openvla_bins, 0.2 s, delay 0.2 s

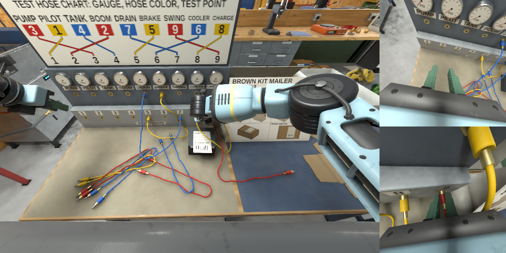R 108 -45 680, 35 11 93, 90 -32 -30, 14. L -440 -64 455, -1 15 99, 100 1 1, 27. Base. Head 0 47. Camera 548, 0 -68 -73

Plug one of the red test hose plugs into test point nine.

129 133 125 128 128 128 1 128 128 128 128 128 128 62 128 128 128 128 128
